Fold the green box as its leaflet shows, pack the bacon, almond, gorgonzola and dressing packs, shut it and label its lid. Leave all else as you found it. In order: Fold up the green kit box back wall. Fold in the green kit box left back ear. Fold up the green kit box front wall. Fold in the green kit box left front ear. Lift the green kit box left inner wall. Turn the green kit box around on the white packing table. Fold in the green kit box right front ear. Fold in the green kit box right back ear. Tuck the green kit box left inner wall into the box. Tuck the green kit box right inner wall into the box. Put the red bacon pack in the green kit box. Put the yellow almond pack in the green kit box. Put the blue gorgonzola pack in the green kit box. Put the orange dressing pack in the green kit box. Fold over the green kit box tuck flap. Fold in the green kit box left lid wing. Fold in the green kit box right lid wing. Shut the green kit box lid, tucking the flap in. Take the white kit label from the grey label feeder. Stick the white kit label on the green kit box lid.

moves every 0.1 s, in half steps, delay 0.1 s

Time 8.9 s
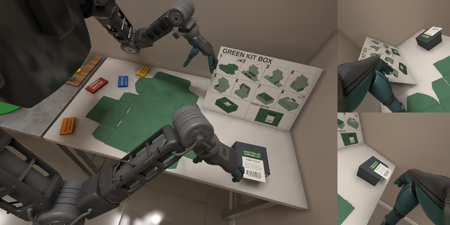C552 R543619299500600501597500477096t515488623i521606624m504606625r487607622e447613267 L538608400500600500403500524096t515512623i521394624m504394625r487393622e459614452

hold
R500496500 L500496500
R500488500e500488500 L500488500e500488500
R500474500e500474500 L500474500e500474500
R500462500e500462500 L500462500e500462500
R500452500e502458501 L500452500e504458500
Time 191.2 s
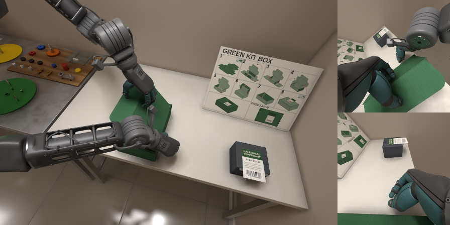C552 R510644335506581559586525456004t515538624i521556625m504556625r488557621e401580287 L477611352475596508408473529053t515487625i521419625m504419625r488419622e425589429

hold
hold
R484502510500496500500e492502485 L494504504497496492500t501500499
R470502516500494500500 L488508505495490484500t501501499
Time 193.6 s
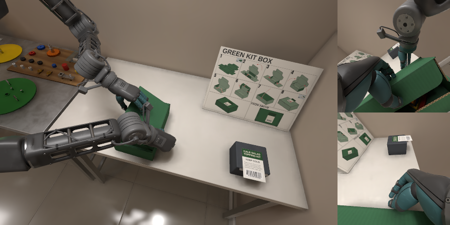C552 R506645339504581559587526458005t515536624i521556625m504556625r488557621e399581285 L473629353524597494406524526053t515487624i521420625m504418625r488423622e407599447

L486534506496498485500t500501500i500499500m500499500r500499500
L488524505496500489500i500499500r500499500
Rt499498501 L491514504499500493500t500499500i500499500m500499500r500498500e493500510
L494508504t500501500i500497500m500498500r500497500
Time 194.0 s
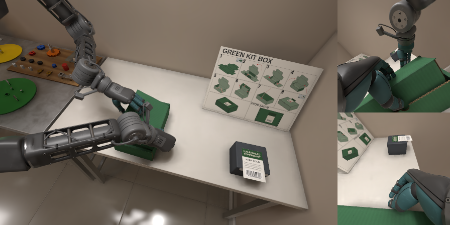C552 R506645339504581559587526458005t515536624i521556625m504556625r488557621e399581285 L471634354534594490410535525060t515492625i522418625m504416626r487421622e401601450

L494508504501498503500t500505500i500492500m500493500r500488500
L489512504502500505500t500506500i499491500m500492500r500490500
Rt500499500 L488514505501500507500t500504500i499493500m500493500r500491499
L491518504501500507500i499496500r500497500
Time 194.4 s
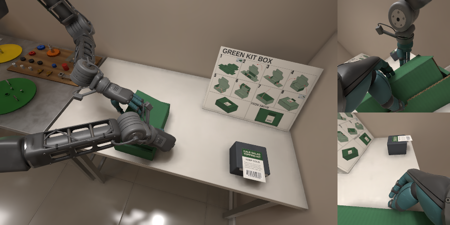C552 R506645339504581559587526458006t514536625i521556625m504556625r488557621e399581285 L469635354533594491409534525073t515497625i521408625m504408625r487411622e400601451

Rt500500499 L494522504504500506500r500499500
L495526502i500501500m499501500
L495526502i500502500m499503500r500501500
Rt500499500 L496518503i500503500
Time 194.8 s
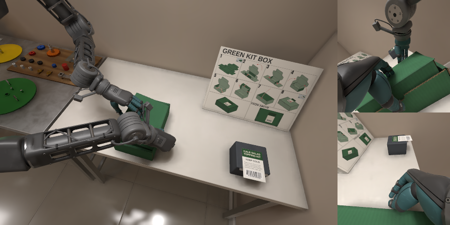C552 R506645339504581559587526458005t515537624i521556625m504556625r488557621e399581285 L468638355531595492409532525077t515497625i521406625m504405625r487408622e399601451

Li500503500m500504500
Rt500500501 Li500503500m500505500
Li500503500m500505500
Li500504501m500506501
L496510503m500507501
L496516503
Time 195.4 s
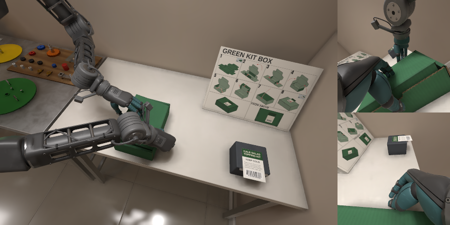C552 R506645339504581559587526458005t515537625i521556625m504556625r488557621e399581285 L468639355531595492409532525075t515497625i521408625m504406625r487409622e399601451

L496518503m500506500
L497518501i501502500m500506500
L497518501
L497518501
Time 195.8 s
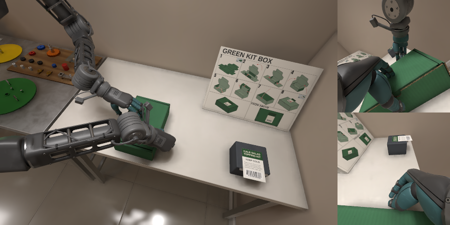C552 R506645339504581559587526458005t515537625i521556625m504556625r488557621e399581285 L468641355531595492409532525072t515497625i521411626m504409626r487409622e398601451

L497518501i500500499
L497520501i500499500m500505500
L498500499500500500500i500498500m500504500
L497498501500500504500
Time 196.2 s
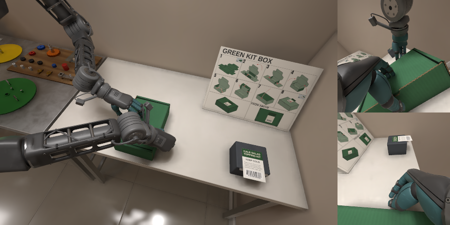C552 R506645339505581559587525458005t515537625i521556625m504556625r488557621e399581285 L468643355532594492409533525071t515497625i521412625m504410625r487409622e398602451

hold
Lm501500500
Lm500499501
Lm500498501
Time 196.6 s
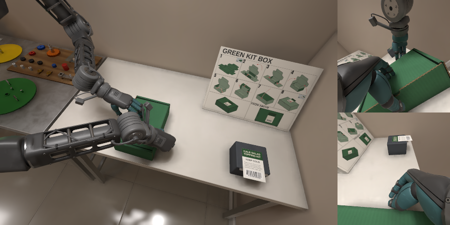C552 R506645339504581559587526458004t515537625i521556625m504556625r488557621e399581285 L468642355531595492409532525071t515497625i521410626m504413625r487409622e398602451

hold
R500494500e500494500 L499496502m500497500e501494498
R500480500e500480500 L499484502e501480498
R500464500e500464500 L500464500e501464498
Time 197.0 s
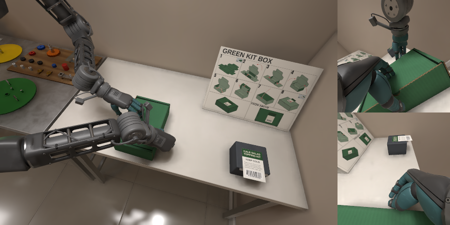C552 R506644339504581559587526458004t515537625i521556625m504556625r488557621e399580285 L467642355531595492408532525072t515497625i521410626m504411626r487409622e398601451

R500450500e499456497 L501450498e501456498
R500444500e500454496 L501444498e503454499
R500452500e501456498 L500450500e503456499
R500456500e500456500 L500456500e501458498
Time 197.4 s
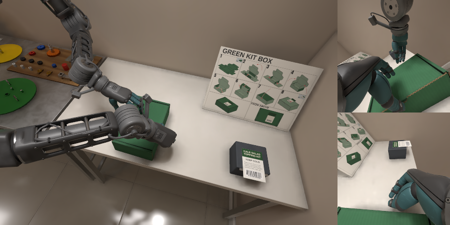C552 R506635339505581559587525458004t515537625i521556625m504556625r488557621e399572284 L467633355530595492408531525072t515497625i521410626m504409625r487409622e398593451

R500458500e500458500 L500460500e499458497
R500458500e500458500 L500458500e501458498
R500460500e499458502 L500458500e501458498
R500466500e500458504 L500464500e499458497
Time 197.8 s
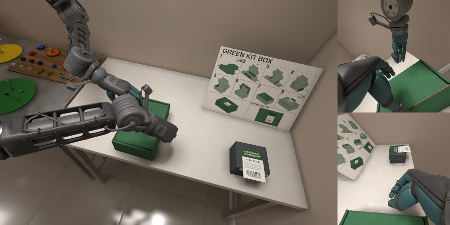C552 R506626338504581559587525458004t515537625i521556625m504556625r488557621e399563284 L467624355530595492408531525072t515497625i521410626m504409625r487409622e398584451

R500478500e501464507 L500478500e499464497
hold
hold
hold
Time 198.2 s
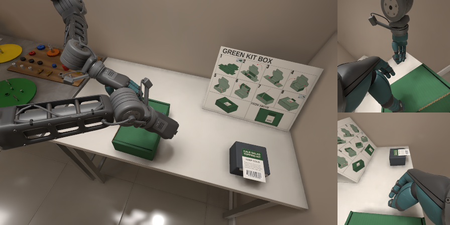C552 R506621339504581559587526458004t515537625i521556625m504556625r488557621e399556285 L468618355530595492408531525072t515497625i521410626m504409625r487409622e398577451

hold
hold
Rt500499500i500502501
Rt500490502i500513503m500495496r500497498
Rt500473503i498530503m501485477r502485485
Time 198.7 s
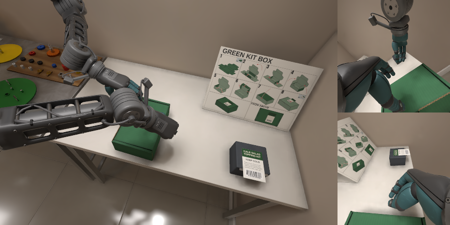C552 R506621339504581559587526458005t515537625i521557626m504556625r488557621e399557285 L467619355530595492408531525072t515497625i521410626m504409625r487409622e398577451

Rt500460500i497541499m502485460r503479464
Rt500462496i495536495m502493460r501489456
Rt500475495i496521495m501503474r500498464
Rm500503488r500503481
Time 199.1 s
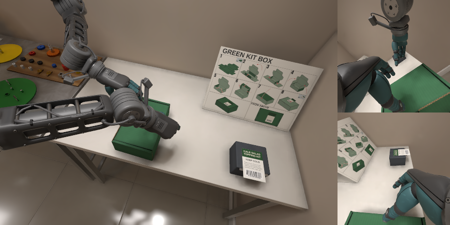C552 R506621339504581559587526458054t515500626i518597627m506540586r490536586e399557285 L467618355530595492408531525072t515497625i521410626m504409625r487409622e398577451

Rm500501496r500501492
Rm500500498r500501496
hold
R491498491510506507500t500518502i499489502 Lt500489500i500511500m500512500r500512500
